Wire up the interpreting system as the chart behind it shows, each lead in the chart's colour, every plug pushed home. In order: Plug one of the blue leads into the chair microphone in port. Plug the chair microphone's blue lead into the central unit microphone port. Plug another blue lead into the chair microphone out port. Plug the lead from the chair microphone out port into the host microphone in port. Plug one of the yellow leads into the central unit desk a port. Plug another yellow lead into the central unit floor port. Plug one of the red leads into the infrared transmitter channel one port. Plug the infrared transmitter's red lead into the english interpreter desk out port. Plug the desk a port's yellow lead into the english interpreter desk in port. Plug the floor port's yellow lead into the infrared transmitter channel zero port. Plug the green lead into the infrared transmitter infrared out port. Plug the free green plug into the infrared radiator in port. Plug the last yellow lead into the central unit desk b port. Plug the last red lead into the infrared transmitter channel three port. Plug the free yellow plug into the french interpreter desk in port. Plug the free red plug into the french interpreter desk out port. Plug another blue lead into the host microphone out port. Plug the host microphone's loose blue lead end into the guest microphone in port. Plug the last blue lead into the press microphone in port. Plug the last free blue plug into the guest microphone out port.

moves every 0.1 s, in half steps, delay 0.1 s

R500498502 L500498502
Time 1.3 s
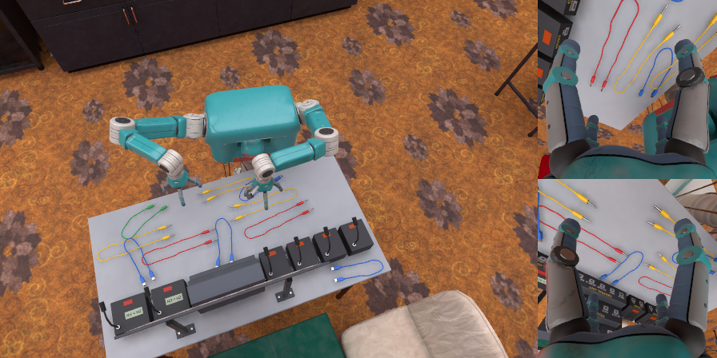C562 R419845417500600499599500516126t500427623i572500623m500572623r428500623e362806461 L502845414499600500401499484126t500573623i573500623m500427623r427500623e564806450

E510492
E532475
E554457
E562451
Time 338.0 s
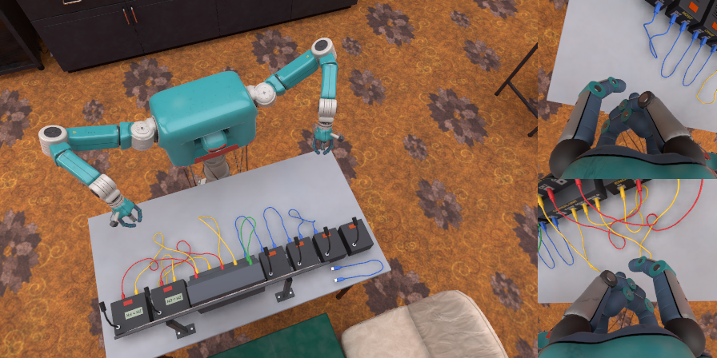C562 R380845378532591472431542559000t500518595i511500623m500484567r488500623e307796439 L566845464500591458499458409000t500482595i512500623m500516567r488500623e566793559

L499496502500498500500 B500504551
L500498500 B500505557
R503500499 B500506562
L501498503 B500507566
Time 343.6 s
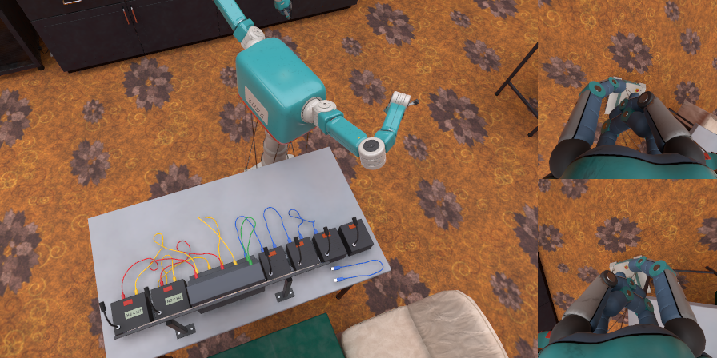C562 R654845515521591536454542422000t500518595i511500623m500484567r488500623e607796433 L538845684542591507589458515000t500482595i512500623m500516567r488500623e444793667

B572529477
B568528477
B564527477
B560526477
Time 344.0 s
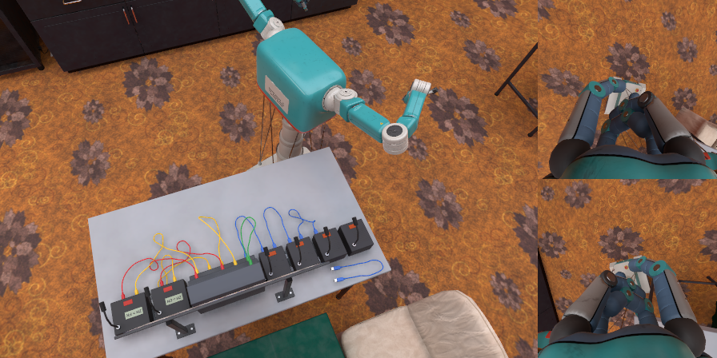C562 R678845532521591536454542422000t500518595i511500623m500484567r488500623e630796449 L561845700542591507589458515000t500482595i512500623m500516567r488500623e467793683

B555526477
B549525477
B542524477
B536524477
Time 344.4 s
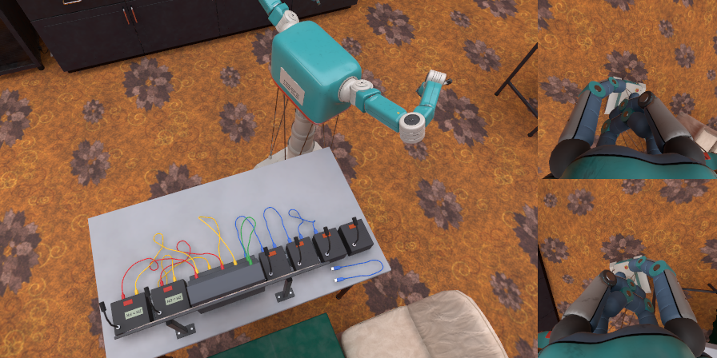C562 R695845544521591536454542422000t500518595i511500623m500484566r488500623e648796461 L579845712542591507590458515000t500482595i512500623m500516567r488500623e485793695

L496496495 B529524477
B522523477
B515523477
B509523476
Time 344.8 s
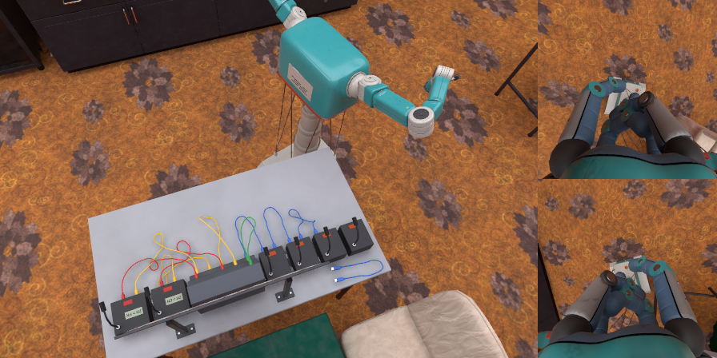C562 R704845550521591536454542422000t500518595i511500623m500484567r488500623e656796467 L587845718541591507590458515000t500482595i512500623m500516567r488500623e493793701

B507523478
B508522485
B511521480
B514521470
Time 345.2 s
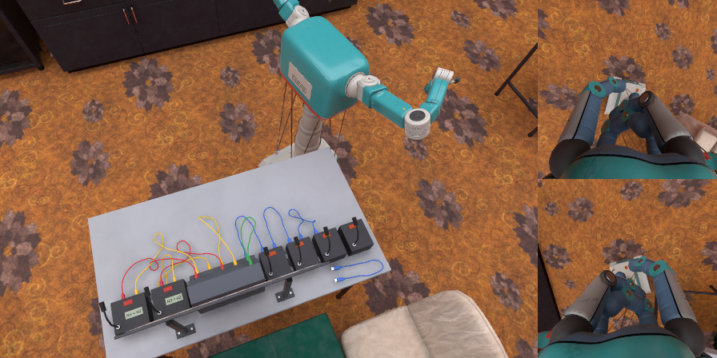C562 R703845546523591536451542424000t500518596i511500623m500484567r488500623e653796466 L593845718542591506590458511000t500482596i512500623m500516567r488500623e499793706

B516521457
R498498496 B518520444
B520519435
R501498498 L503498499 B522517429
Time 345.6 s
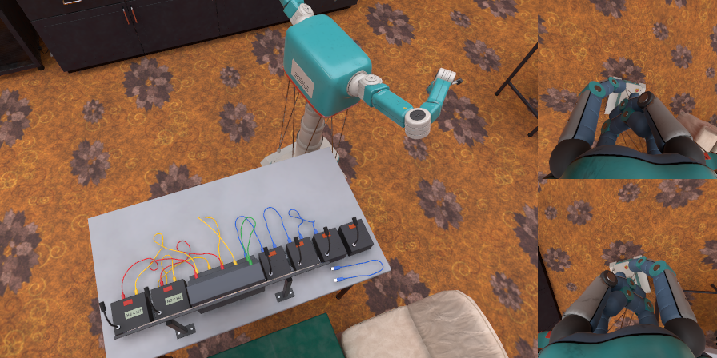C562 R705845543524591534448542426000t500518595i511500623m500484567r488500623e651796465 L603845720542591504590458507000t500482595i512500623m500516567r488500623e508793712

B524517422
R501498498 B526516416
L500498500 B528514412
B529512407
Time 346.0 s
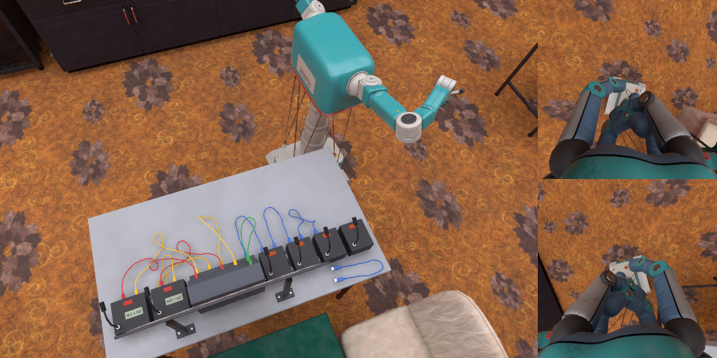C562 R705845530529591531439542433000t500518595i511500623m500484567r488500623e641796460 L628845720542591498590458495000t500482595i512500623m500516567r488500623e533794724

B530511402
B531509398
R498498499 B532507397
B532505393
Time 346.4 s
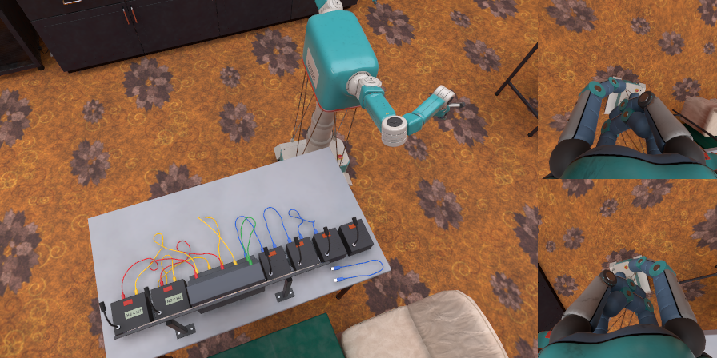C562 R702845512534591525427542446000t500518595i511500623m500484566r488500623e626796456 L662845713541591490588458478000t500482595i512500623m500516567r488500623e570794736

L502498498 B533503389
B534500389
B535498393
B536496397
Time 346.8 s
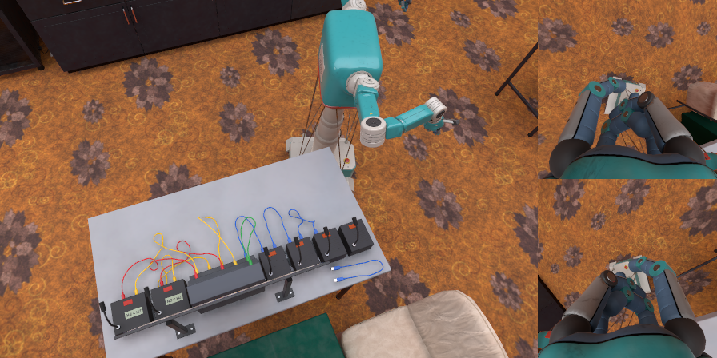C562 R692845491539591516416542466000t500518595i511500623m500484567r488500623e604796455 L703845696537591480580458457000t500482595i512500623m500516567r488500623e619794740

B536494400
B537492404
B538490413
B538488422
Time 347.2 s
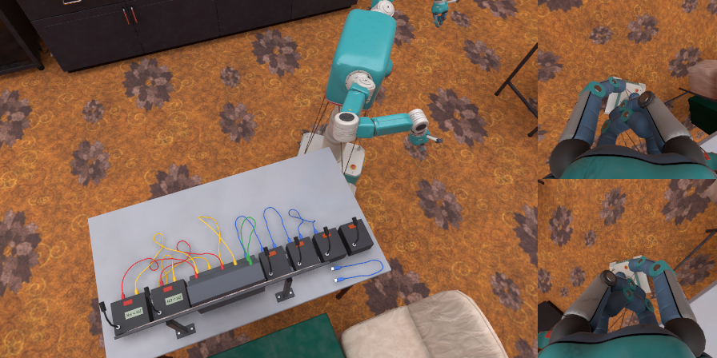C562 R672845470542591503410542492000t500518596i511500623m500484567r488500623e578796462 L743845663530591470564458436000t500482596i512500623m500516567r488500623e676794730

L499498498 B537488429
B536486435
R500496500 B535484438
R500498497 B534483438
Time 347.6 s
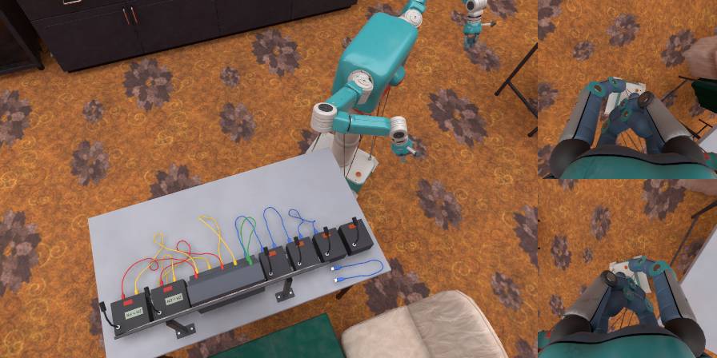C562 R652845456541591492411542517000t500518595i511500623m500484567r488500623e559796473 L772845622521591463544458421000t500482595i512500623m500516567r488500623e725794705

B534482439
B533480441
B532479445
B530478447
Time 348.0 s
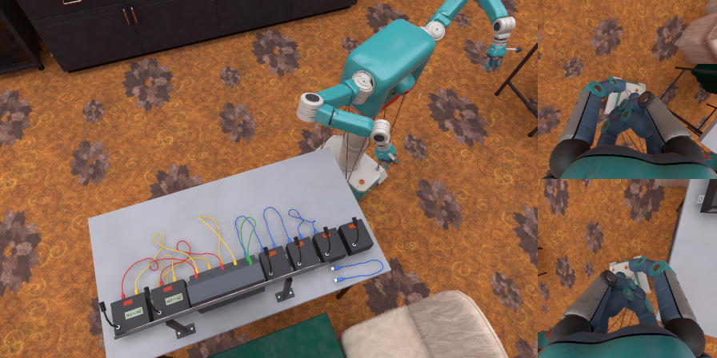C562 R633845447538591483417542537000t500518595i511500623m500484567r488500623e547796485 L788845581512591459524458413000t500482595i512500623m500516567r488500623e762794672

B528477451
R500498500 B525475455
B523474460
L499498502 B522473464
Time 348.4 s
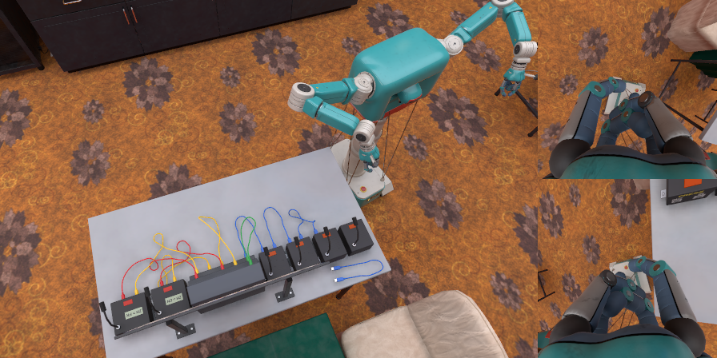C562 R616845443534591475426542553000t500518595i511500623m500484566r488500623e539796499 L795845543503591458506458410000t500482595i512500623m500516567r488500623e788794638

B520472468
B517471472
B514470478
B512469485
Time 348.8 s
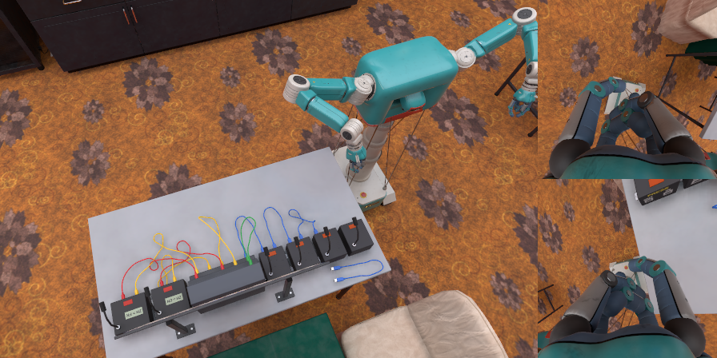C562 R602845442530591470436542564000t500518595i511500623m500484567r488500623e535796509 L794845513496591458492458410000t500482595i512500623m500516567r488500623e802794608

R500498500 L499496502 B510468491
B508467495
B507467500
L501498504 B505466506
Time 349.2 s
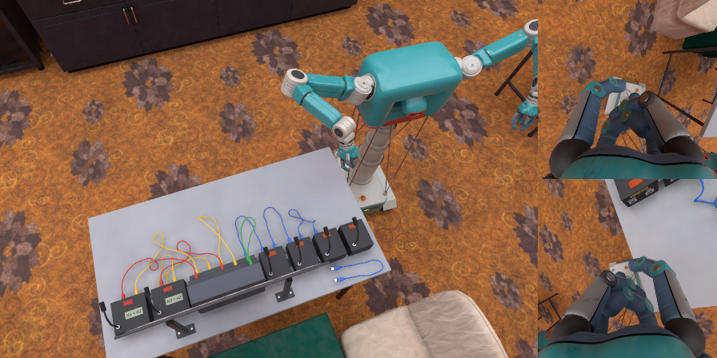C562 R594845443527591468442542570000t500518596i511500623m500484567r488500623e533796516 L792845496493591459483458411000t500482596i512500623m500516567r488500623e809793590

B503465509
R501496504 B503466506
B510466501
B523466501
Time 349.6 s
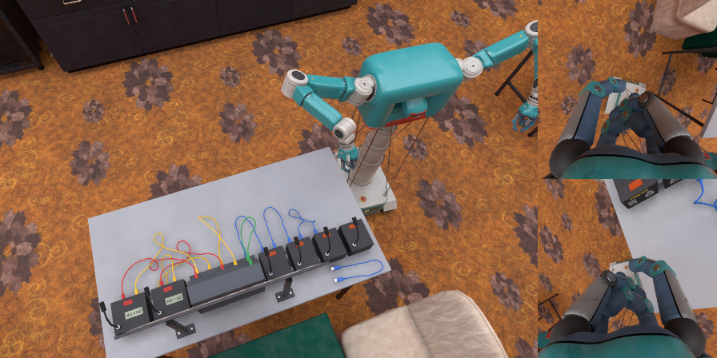C562 R595845442527591468442542569000t500518595i511500623m500484567r488500623e534796514 L792845496493591458484458411000t500482595i512500623m500516567r488500623e809793590

B538468514
B549470520
B556471521
B561472522
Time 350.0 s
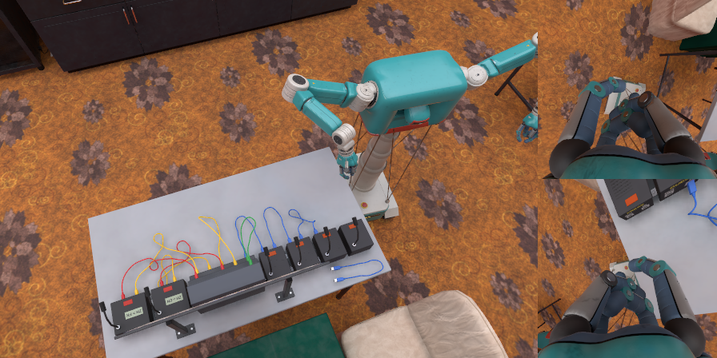C562 R594845431526591467444542571000t500518595i511500623m500484567r488500623e535796505 L793845477491591459481458411000t500482595i512500623m500516567r488500623e813793570

L497496503 B564473522
B562474522
B557475522
B549475522
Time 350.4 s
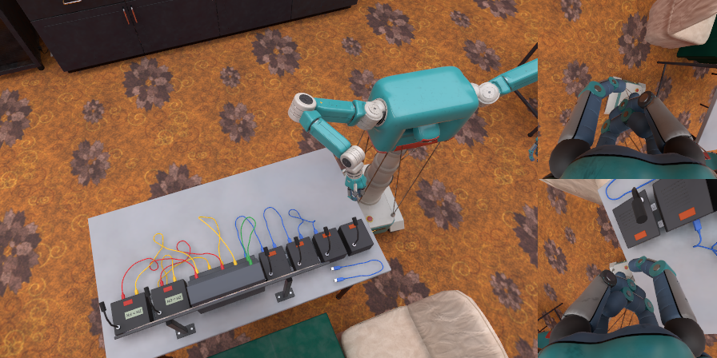C562 R600845405526591467444542572000t500518595i511500623m500484566r488500623e541796480 L799845452491591459481458411000t500482595i512500623m500516567r488500623e819793546

L498494508 B538476522
B524476523
B511476522
B505476518
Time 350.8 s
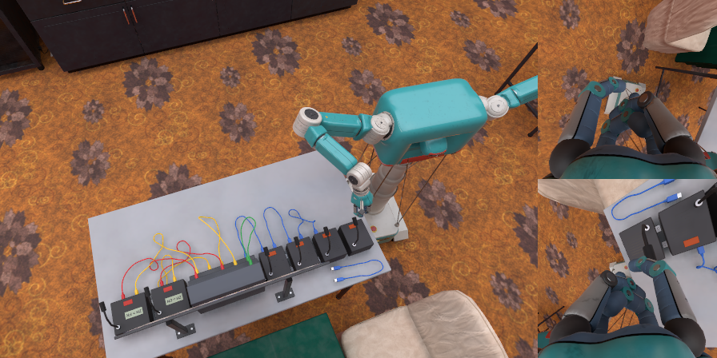C562 R603846390526591467444542572000t500518595i511500623m500484567r488500623e544796466 L803845436491591459480458411000t500482595i512500623m500516567r488500623e822793531

B502477497
L499500498 B502478480
B502478464
R498498501 L499498498 B502477457
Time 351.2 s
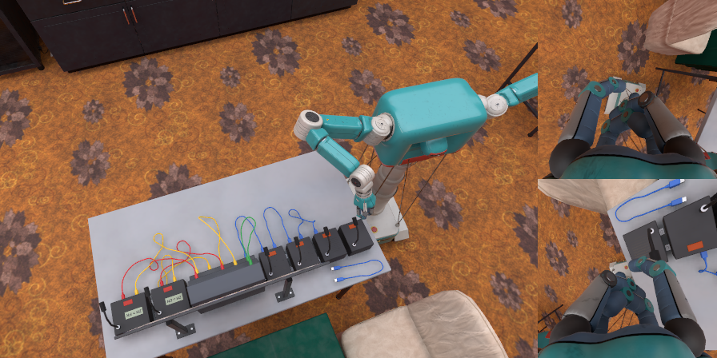C562 R604845390526591467444542571000t500518596i511500623m500484567r488500623e545796464 L803845438492591458481458411000t500482596i512500623m500516567r488500623e822793531

R497498503 B502476451
B502475445
L498498498 B502475439
B503474434
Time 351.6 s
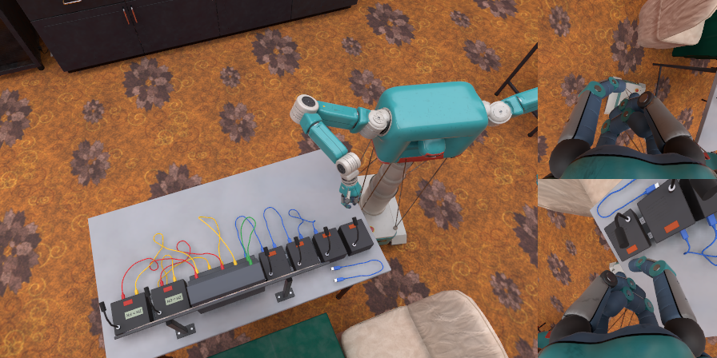C562 R590845402521591463454542578000t500518595i511500623m500484567r488500623e542796484 L794845421486591460469458415000t500482595i512500623m500516567r488500623e826793511

B504473428
B505472426
B505471426
B505470426
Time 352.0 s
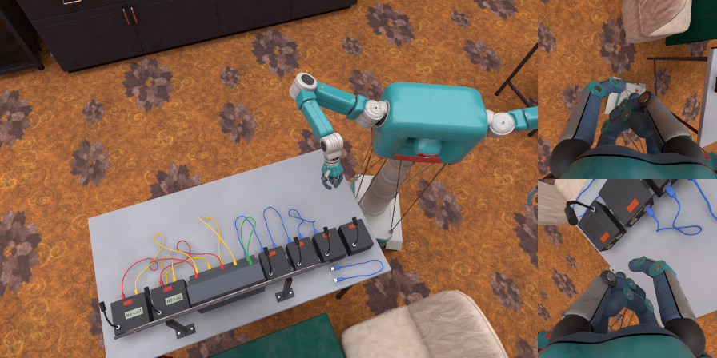C562 R571845424513591460472542586000t500518595i511500623m500484567r488500623e543796514 L775845398477591464451458424000t500482595i512500623m500516567r488500623e826794478

R500498502 L500498500 B505468429
B505467429
B505466428
B505464433
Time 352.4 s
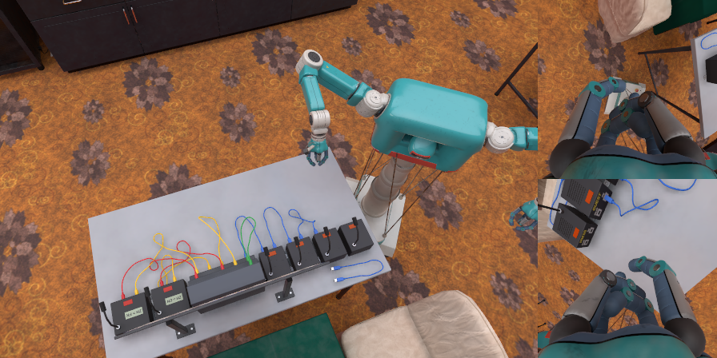C562 R557845452502591458494542590000t500518595i511500623m500484566r488500623e552796547 L748845376469591471434458438000t500482595i512500623m500516567r488500623e817794442

R499498498 B504463439
B503462444
B502460446
B502459449
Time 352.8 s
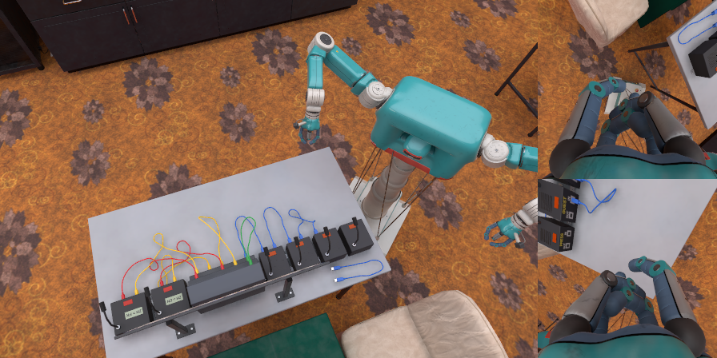C562 R550845479493591458515542589000t500518595i511500623m500484567r488500623e566796572 L719845362464591479421458455000t500482595i512500623m500516567r488500623e801794410

B502457456
B501456465
L503498500 B501455475
B500454479
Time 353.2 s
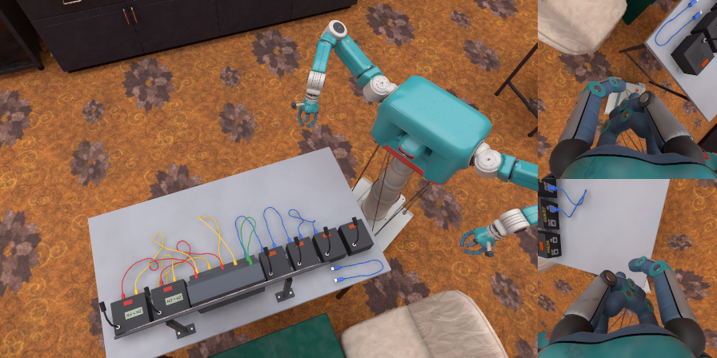C562 R549845500486591460531542585000t500518596i511500623m500484567r488500623e581796590 L694845356460591485415458469000t500482596i512500623m500516567r488500623e784794388

R500498500 B499453485
L501498501 B498453491
B498452492
hold
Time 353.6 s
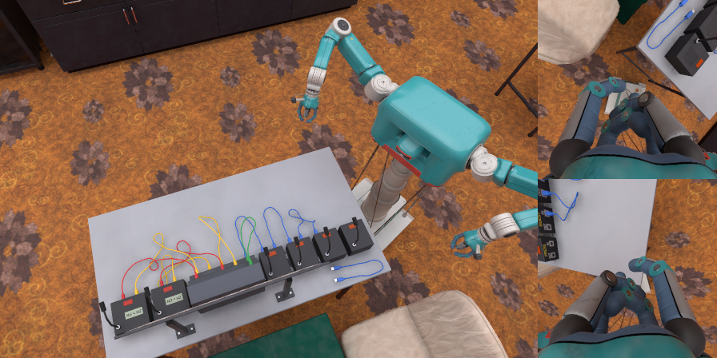C562 R549846506484591461535542584000t500518595i511500623m500484567r488500623e586796594 L686845354460591488413458474000t500482595i512500623m500516567r488500623e777793382

hold
R499498499
hold
hold
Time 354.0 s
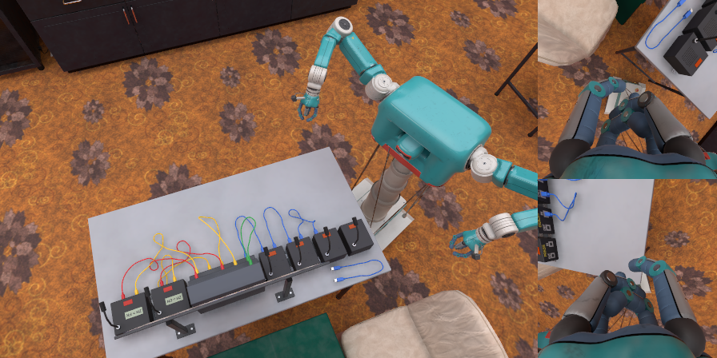C562 R549845507483591461536542583000t500518595i511500623m500484567r488500623e587796595 L685845354460591488413458475000t500482595i512500623m500516567r488500623e776793381

hold
hold
hold
hold
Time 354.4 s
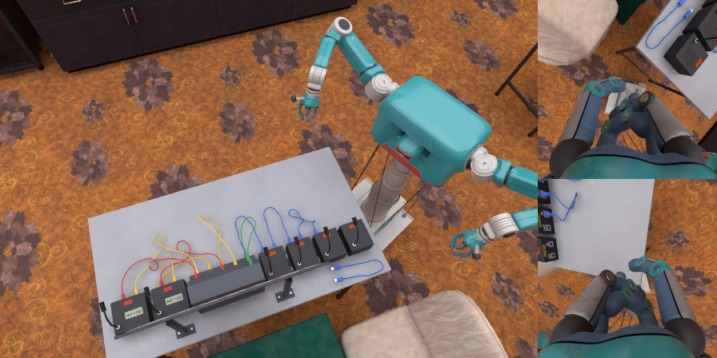C562 R549845507483591461536542583000t500518595i511500623m500484566r488500623e587796594 L685845354459591488413458475000t500482595i512500623m500516567r488500623e776793381

B500500500
B503500494
B507500476
B511499459
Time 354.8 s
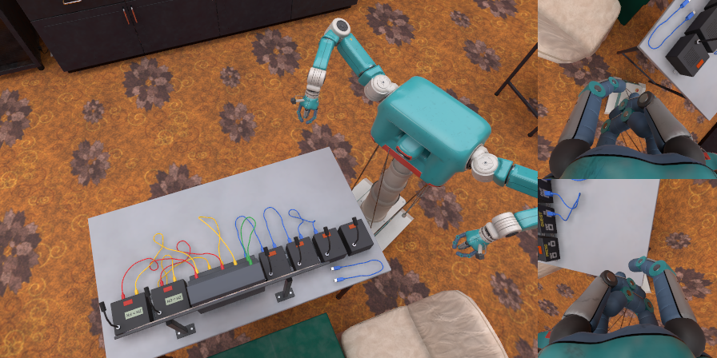C562 R548845505483591461535542583000t500518595i511500623m500484567r488500623e585796592 L686845354459590487413457474000t500482595i512500623m500516567r488500623e776793381

R499500504 L496498502 B514499463
R500498500 B511499475
L501498498 B505498491
R504496501
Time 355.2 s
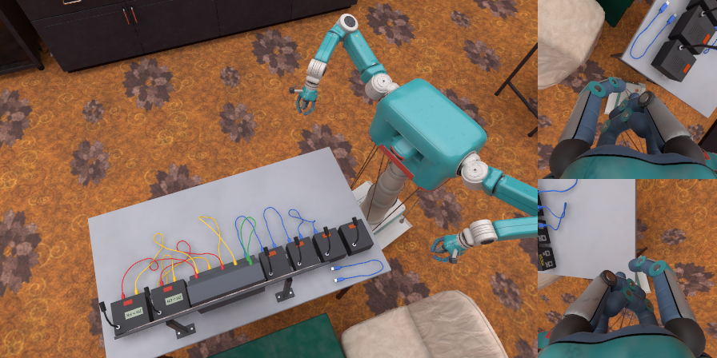C562 R546846517479591464545542579000t500518596i511500623m500484567r488500623e594796600 L664845350459591493411458484000t500482596i512500623m500516567r488500623e759794367

L508494506
hold
hold
hold
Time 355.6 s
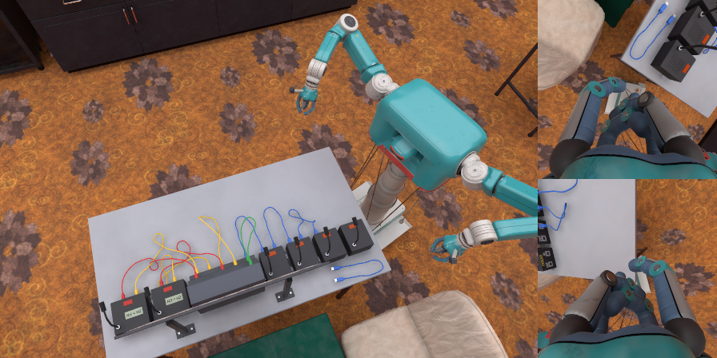C562 R547845517479591463545542579000t500518595i511500623m500484567r488500623e593796599 L665845350458591492411458485000t500482595i512500623m500516567r488500623e759793367

hold
hold
hold
hold
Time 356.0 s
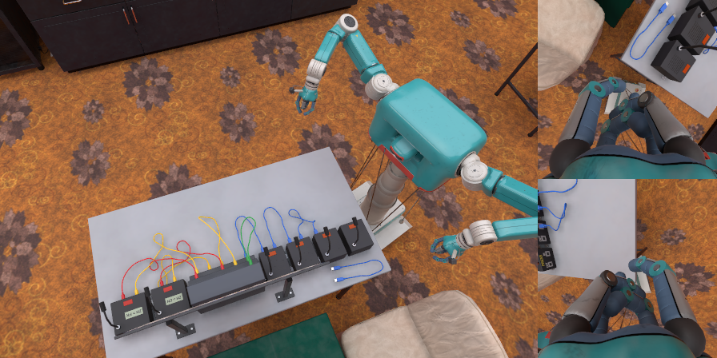C562 R547845517479591463545542579000t500518595i511500623m500484567r488500623e594796599 L665845350458591492411458485000t500482595i512500623m500516567r488500623e759793367

L480512498 B500500500
L459530495
L435548491
L420560488499500502500
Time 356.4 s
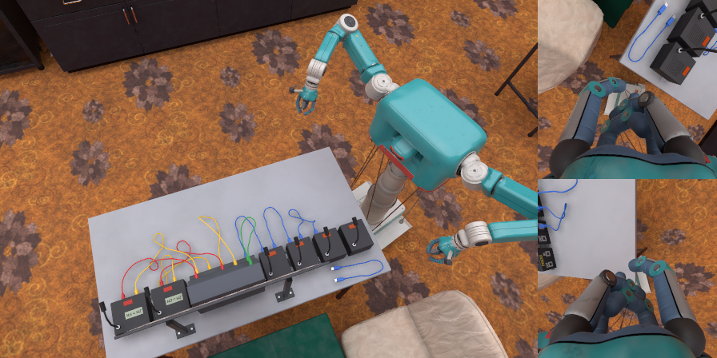C562 R546845517479591463545542579000t500518595i511500623m500484566r488500623e593796599 L660848350458591493411458485000t500482595i512500623m500516567r488500623e754796362

L412566486499498504500
L406570487498498506500
L406572487498498506500
L406572487
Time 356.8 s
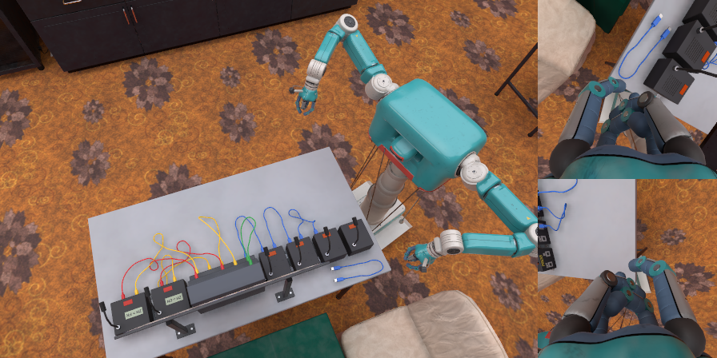C562 R546845517479591464545542579000t500518595i511500623m500484567r488500623e594796599 L642863347456590492412456484000t500482595i512500623m500516567r488500623e737808350

L406572487498498506500e409560477
L406574487498498506500
L410574488498498506500
L417580490498498506500
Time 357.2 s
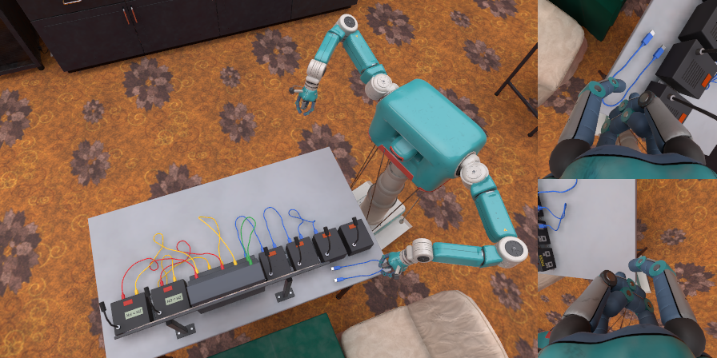C562 R546845517479591464545542579000t500518596i511500623m500484567r488500623e594797599 L621879344454588491414453483000t500482596i512500623m500516567r488500623e717822344

L428580491
L443574491
L460558494499500502500
L475542497
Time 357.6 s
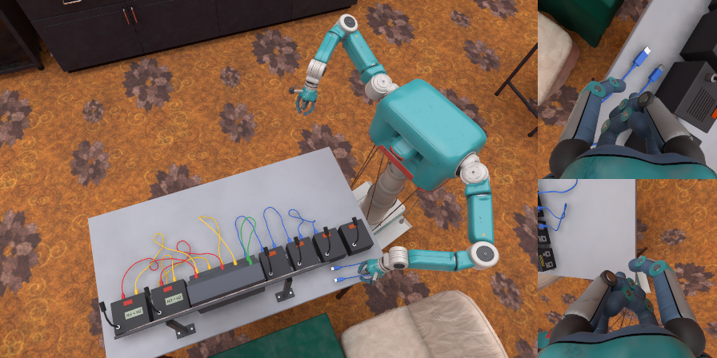C562 R546845517479591464545542579000t500518595i511500623m500484567r488500623e594797599 L604897341452587491415451482000t500482595i512500623m500516567r488500623e701835345

L488520499
L497504500
hold
hold
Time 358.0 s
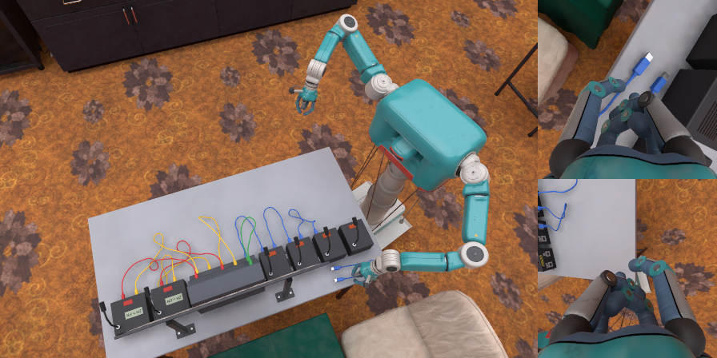C562 R546845517479591464545542579000t500518595i511500623m500484567r488500623e594797599 L601903341451587490415450482000t500482595i512500623m500516567r488500623e697839347

L486510502
L472524505500502500500
L467534508499504502500
L471538506
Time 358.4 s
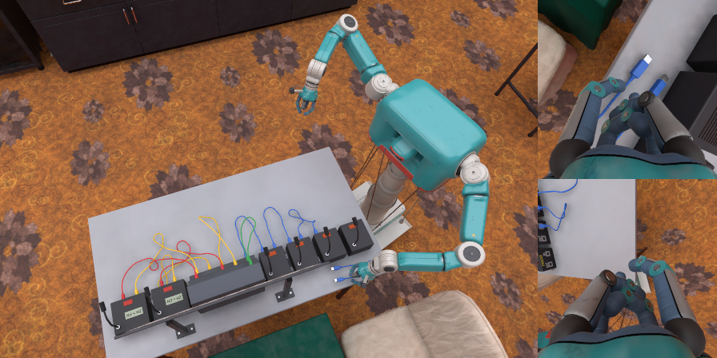C562 R546845517479591464545542579000t500518595i511500623m500484566r488500623e594797599 L598906341451587491415450483000t500482595i512500623m500516567r488500623e694841348

L482538504
L493528503
L500514500
hold
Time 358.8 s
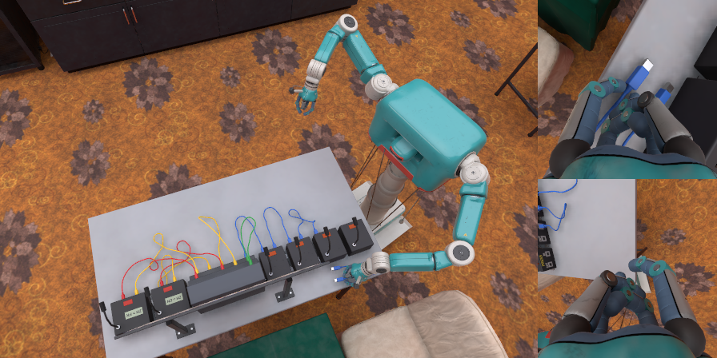C562 R546845517479591464545542579000t500518595i511500623m500484567r488500623e594797599 L593914342451586491415450484000t500482595i512500623m500516567r488500623e689846351

hold
L502500501r501500500
hold
hold
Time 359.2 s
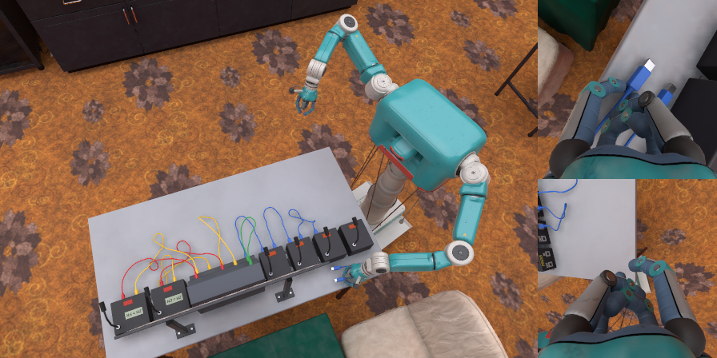C562 R546845517479591464545542579000t500518596i511500623m500484567r488500623e594797599 L593914342450586491415449484000t500482596i512500623m500516567r488500623e689847351

L503500500501500498500r501500500
hold
hold
Li490500497r509500497
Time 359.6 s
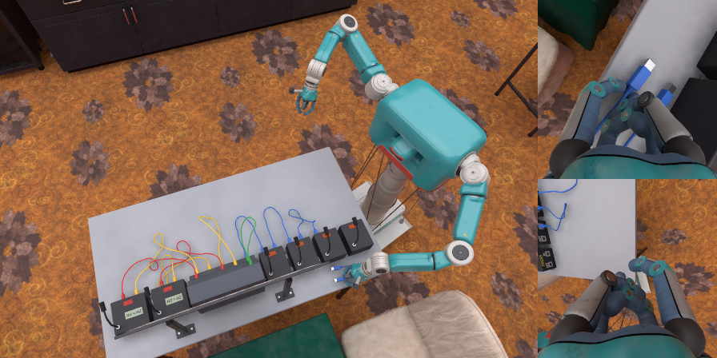C562 R546845517479591464545542579000t500518595i511500623m500484567r488500623e594797599 L593914342451587491415450484000t500482595i512500623m500516567r489500623e689847351

Li486500492r514500492
L500500500
Li491500494
Lr509500494
